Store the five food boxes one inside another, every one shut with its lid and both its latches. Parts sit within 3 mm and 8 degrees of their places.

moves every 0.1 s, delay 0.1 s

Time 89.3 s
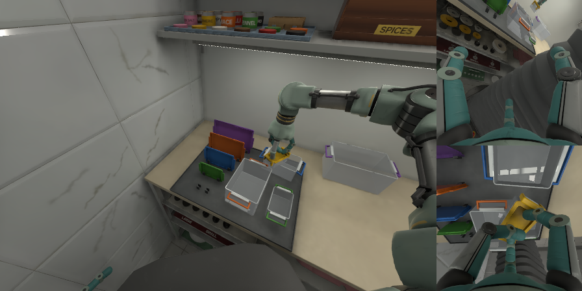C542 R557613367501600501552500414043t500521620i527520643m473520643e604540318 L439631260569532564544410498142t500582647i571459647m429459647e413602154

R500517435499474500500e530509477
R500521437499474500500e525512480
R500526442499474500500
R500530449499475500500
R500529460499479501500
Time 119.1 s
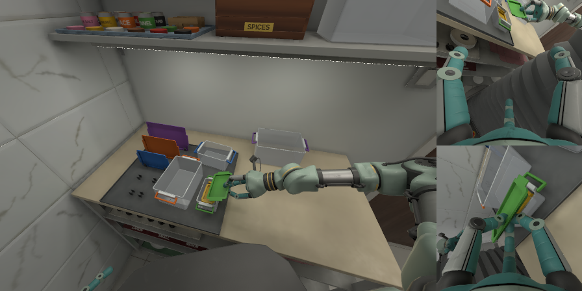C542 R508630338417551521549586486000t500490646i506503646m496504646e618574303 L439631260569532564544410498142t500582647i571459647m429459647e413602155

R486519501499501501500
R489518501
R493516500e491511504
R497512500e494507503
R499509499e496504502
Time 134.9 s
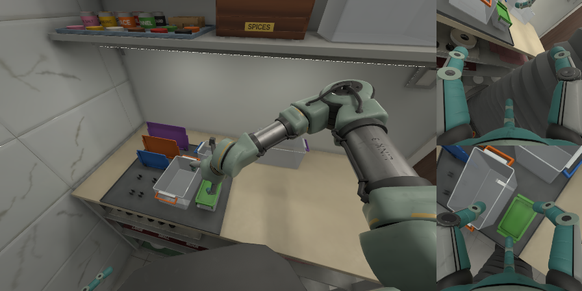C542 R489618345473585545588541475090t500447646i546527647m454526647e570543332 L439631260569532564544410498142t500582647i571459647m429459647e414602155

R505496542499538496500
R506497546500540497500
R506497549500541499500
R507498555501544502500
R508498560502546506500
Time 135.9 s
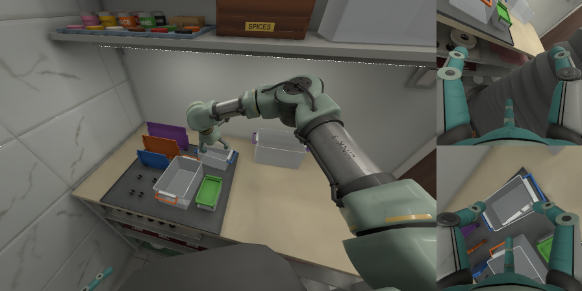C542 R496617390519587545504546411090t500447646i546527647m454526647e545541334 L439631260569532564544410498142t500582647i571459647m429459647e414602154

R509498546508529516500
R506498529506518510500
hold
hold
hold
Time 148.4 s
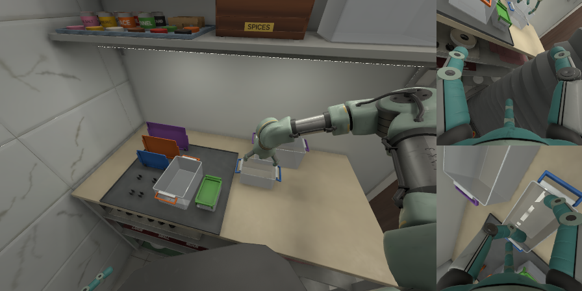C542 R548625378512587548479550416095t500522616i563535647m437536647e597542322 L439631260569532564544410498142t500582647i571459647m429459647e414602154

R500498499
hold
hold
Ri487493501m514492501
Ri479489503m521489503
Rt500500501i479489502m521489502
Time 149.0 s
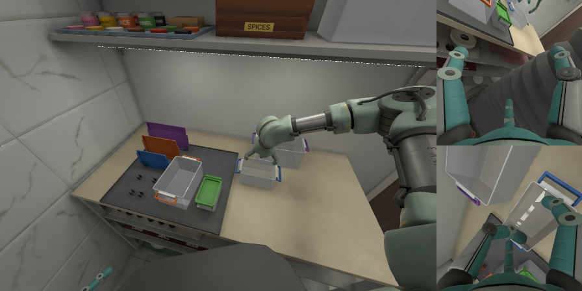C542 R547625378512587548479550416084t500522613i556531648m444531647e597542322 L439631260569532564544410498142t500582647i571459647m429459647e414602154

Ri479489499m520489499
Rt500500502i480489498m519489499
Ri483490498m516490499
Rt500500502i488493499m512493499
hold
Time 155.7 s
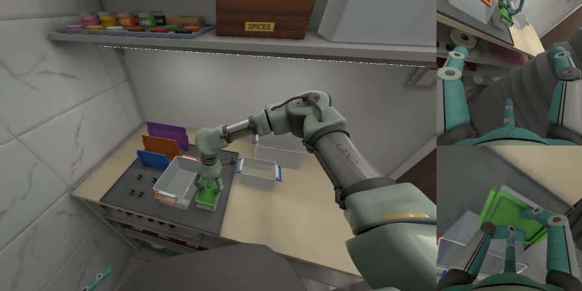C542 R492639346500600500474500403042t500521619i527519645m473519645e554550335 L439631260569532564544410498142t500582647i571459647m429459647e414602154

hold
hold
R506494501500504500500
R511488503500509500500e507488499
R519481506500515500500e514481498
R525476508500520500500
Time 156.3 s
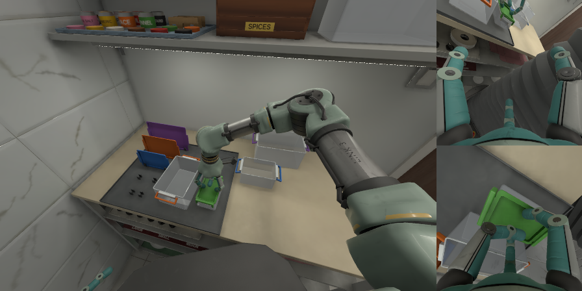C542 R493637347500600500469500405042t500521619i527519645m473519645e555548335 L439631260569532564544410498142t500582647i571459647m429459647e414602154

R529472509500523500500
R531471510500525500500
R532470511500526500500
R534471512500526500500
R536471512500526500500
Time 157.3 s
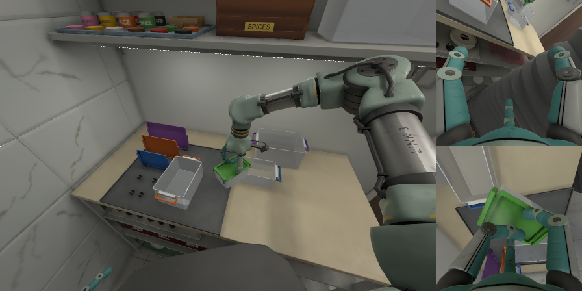C542 R519617357500600500416500445042t500521619i527519645m473519645e576530329 L439631260569532564544410498142t500582647i571459647m429459647e414602154

R542486515500526500500e529498489
R541491514500526500500
R538497513500526500500
R536501512500526500500e523511493
R534506511500526500500e521514494
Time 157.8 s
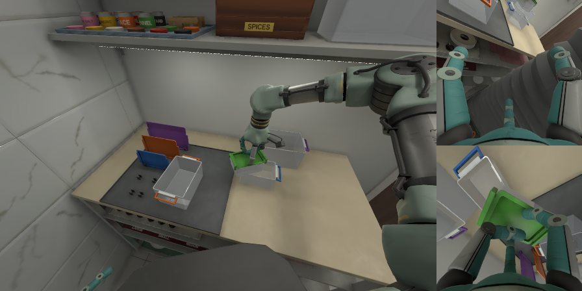C542 R535613363500600500402500478042t500521619i527519645m473519645e587529324 L439631260569532564544410498142t500582647i571459647m429459647e414602154

R532510511500526500500
R531513511500525500500e516516496
R529513510500524500500e515519497
R525512508500521500500e513516497
R520509506500517500500
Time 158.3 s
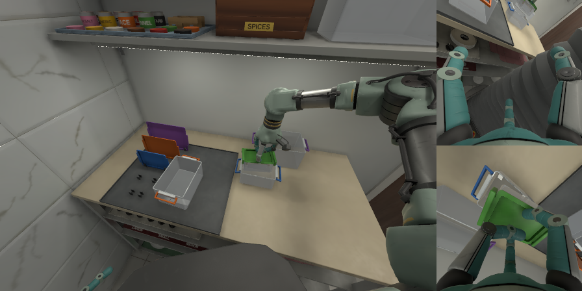C542 R547617368500600500401500513042t500521619i527519645m473519645e595534322 L439631260569532564544410498142t500582647i571459647m429459647e414602154

hold
R506502501501505500500
hold
hold
hold
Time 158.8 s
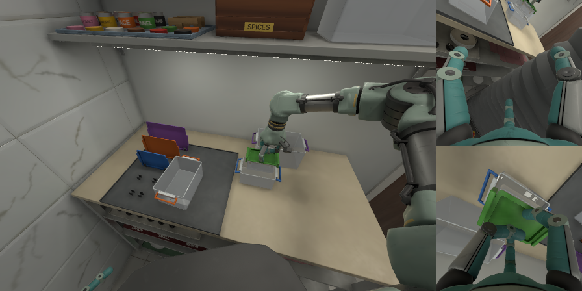C542 R551620369500600500403500525042t500521619i527519645m473519645e597537321 L439631260569532564544410498142t500582647i571459647m429459647e414602154

hold
hold
R499498498
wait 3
R498504498499501500500
R497511498
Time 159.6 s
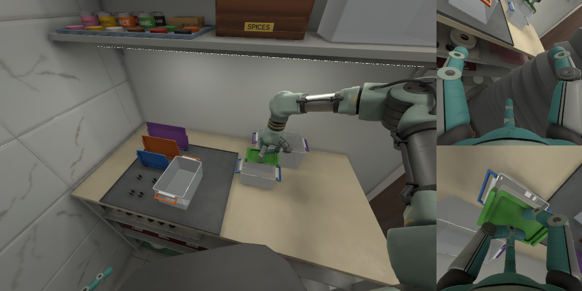C542 R551620369500600501403500525042t500521619i527519645m473519645e597537321 L439631260569532564544410498142t500582647i571459647m429459647e414602154

R497520498
R498526499
R499529499
R500530499
R500529499
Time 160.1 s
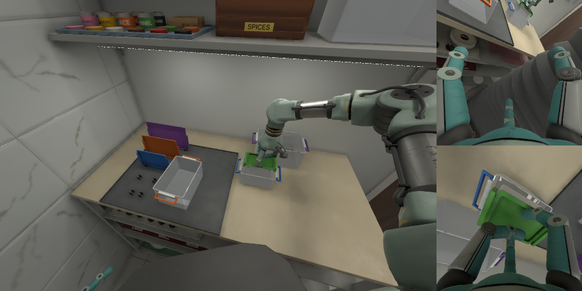C542 R550627369500600499403500525042t500521619i527519645m473519645e596542323 L439631260569532564544410498142t500582647i571459647m429459647e414602154

R500528499
R501523499
R500518499
R500512499
R500509498
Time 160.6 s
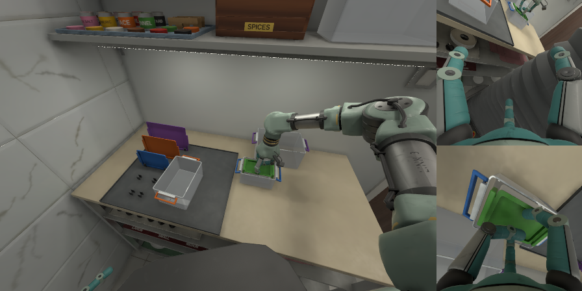C542 R550639369500600499403500526042t500521619i527519645m473519645e594549324 L439631260569532564544410498142t500582647i571459647m429459647e414602154

hold
hold
hold
hold
Ri494492502m506491502
hold
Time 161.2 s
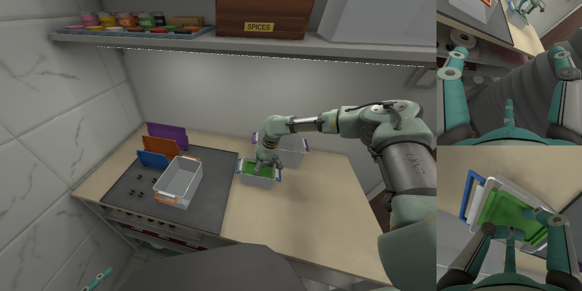C542 R550641369500600500403500525042t500521619i527519645m473519645e594550324 L439631260569532564544410498142t500582647i571459647m429459647e414602154

Ri494494502
R500499499i496497500m504496500
Ri498498500
hold
hold
hold
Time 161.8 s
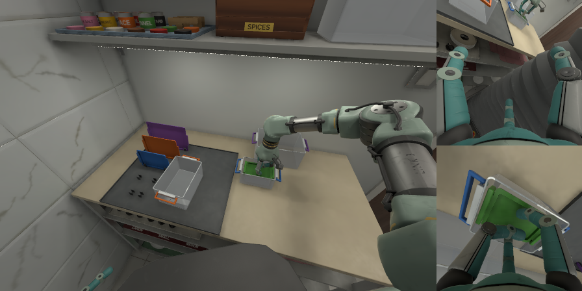C542 R550641369500600500403500525029t500521619i521510647m479509647e594550324 L439631260569532564544410498142t500582647i571459647m429459647e414602154

hold
hold
R500490499
R500481499
R500468499e502478497
R500460499e502473496
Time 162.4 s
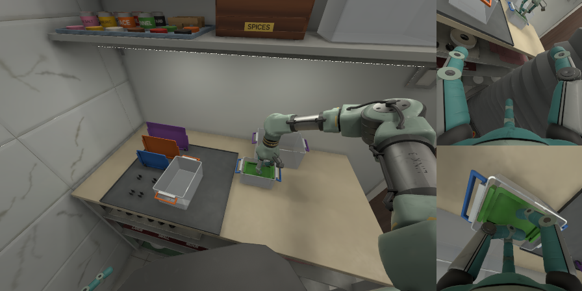C542 R550640369500600499403500525029t500521620i521510647m479509647e595549324 L439631260569532564544410498142t500582647i571459647m429459647e414602154

R500460499e502475496
R500465499
R500477499
R500487499
hold
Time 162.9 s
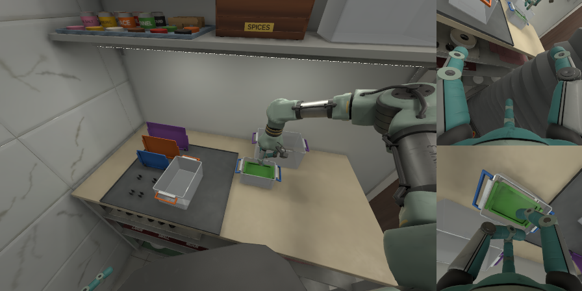C542 R550626369500600500403500525029t500521619i521510647m479509647e596541323 L439631260569532564544410498142t500582647i571459647m429459647e414602154

hold
hold
R501506499
R501514499
R501520498
R501520498501500499500
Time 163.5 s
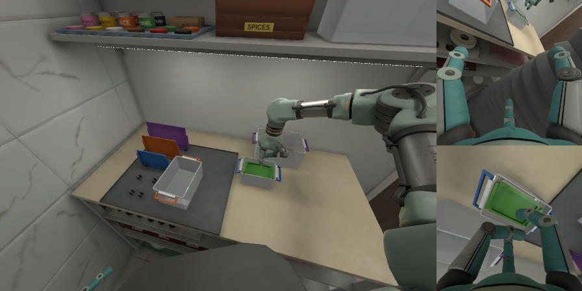C542 R550627369500600499403500526029t500521619i521510647m479509647e596541323 L439631260569532564544410498142t500582647i571459647m429459647e414602154

R500514498
R500507499
R500502499
hold
hold
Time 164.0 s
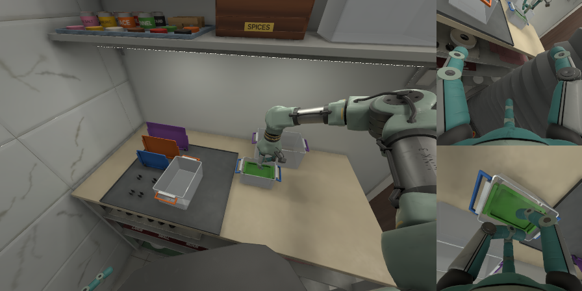C542 R550632369501600500403501526029t500521619i521510647m479509647e595544323 L439631260569532564544410498142t500582647i571459647m429459647e414602154

hold
R500507499
R500514498500499501500
R500521498
R500521499
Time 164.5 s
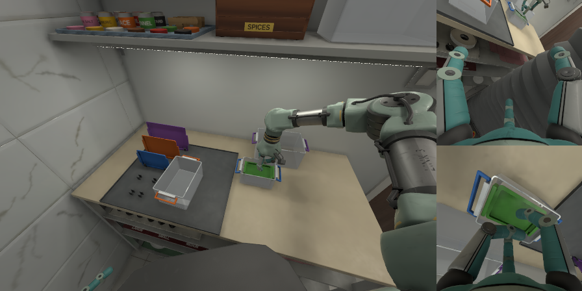C542 R550635369500600500403500525029t500521619i521510647m479509647e595545324 L439631260569532564544410498142t500582647i571459647m429459647e414602154

R500520499500500500500
R500516499
R500510499
hold
Ri499499501m500499501
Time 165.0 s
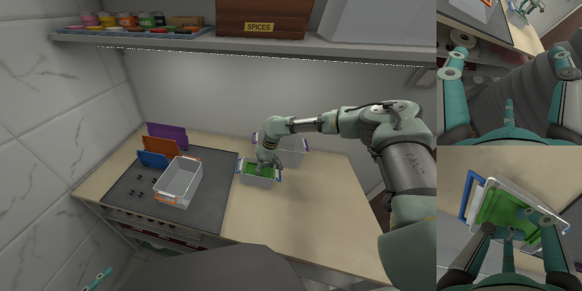C542 R550642369500600500403500525028t500521620i521509647m479509647e594550324 L439631260569532564544410498142t500582647i571459647m429459647e414602154

Ri498498501
Ri497496501
Rm501501500
Ri512507500m487507500
Ri509506498m489505499
Ri508506498m489504499
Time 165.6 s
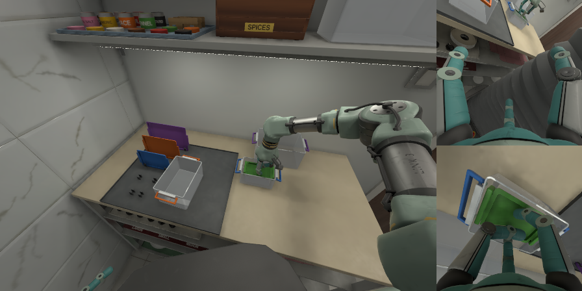C542 R550642369500600500403500525026t500521619i518506647m480508647e594551325 L439631261569532564544410498142t500582647i571459647m429459647e414602155

Ri509507498m487506499
Ri513509500m484508501
Ri519510502m480511502
Ri522507503m479509502
Ri525502502m477506501
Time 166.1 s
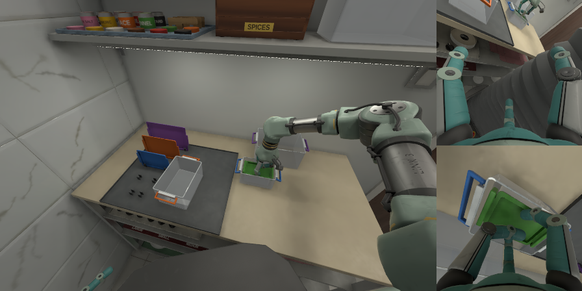C542 R550642369500600500403500525040t500521619i525517644m471516645e594551324 L439631260569532564544410498142t500582647i571459647m429459647e414602154

Ri527498502m475503501
Rm473499501
hold
hold
hold
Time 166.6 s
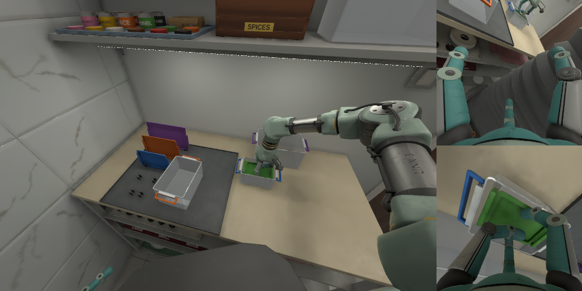C542 R550642369500600500403500525039t500521620i526515644m472515644e594551324 L439631260569532564544410498142t500582647i571459647m429459647e414602154

hold
hold
R501500499
hold
hold
hold
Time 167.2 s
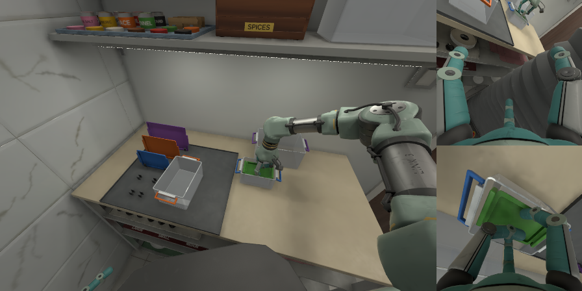C542 R550642369500600500403500525039t500521620i525515644m472514644e594551324 L439631260569532564544410498142t500582647i571459647m429459647e414602154

R501497499
R501495499
R501493499
R500492499
hold
hold
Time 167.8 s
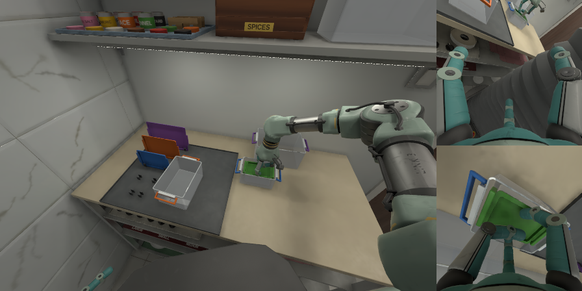C542 R550641369500600500403500525039t500521620i526514644m472514644e594550324 L439631260569532564544410498142t500582647i571459647m429459647e414602154

hold
R500497499
hold
hold
hold
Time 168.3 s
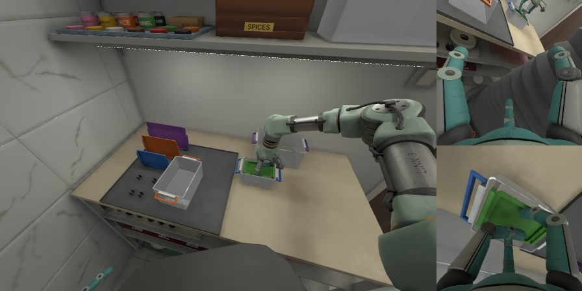C542 R550641369500600500403500525039t500521619i526514644m472514644e595550324 L439631260569532564544410498142t500582647i571459647m429459647e414602154

R500499499
R499500500
R499502500500499500500
R499503500
hold
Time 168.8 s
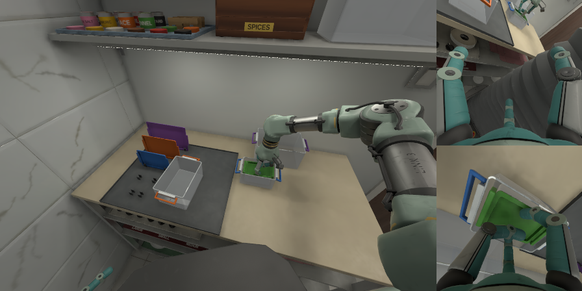C542 R550641369500600500403500524039t500521619i526514644m472514644e594550324 L439631260569532564544410498142t500582647i571459647m429459647e414602154

hold
hold
hold
Ri491496502m510498502
hold
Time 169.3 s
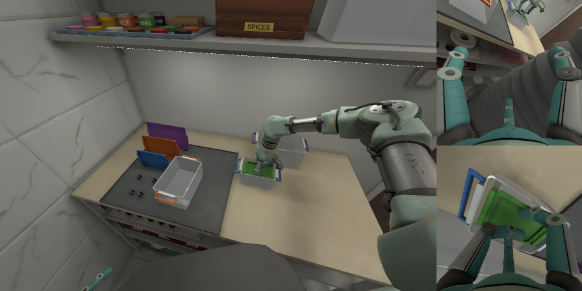C542 R550642369500600500403500524038t500521620i526514644m472514644e594550324 L439631260569532564544410498142t500582647i571459647m429459647e414602154

Ri490498502
Ri494498501
Ri500500501
Ri502500500
hold
Ri502500499
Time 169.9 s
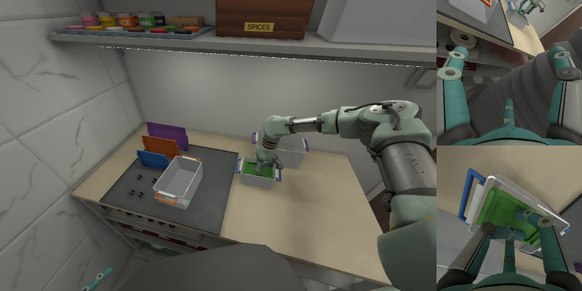C542 R550642369500600500403500524027t500521619i518511647m482512646e594550324 L439631260569532564544410498142t500582647i571459647m429459647e414602154

R500499498
Ri501500500
hold
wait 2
R500490499
R500481499
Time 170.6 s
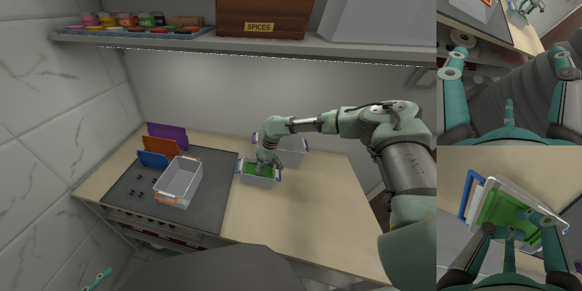C542 R550642369500600500403500524028t500521620i520511647m482512646e594550324 L439631260569532564544410498142t500582647i571459647m429459647e414602154

R500468499
R500460499e503475496
R500460499
R500465499
R500477499
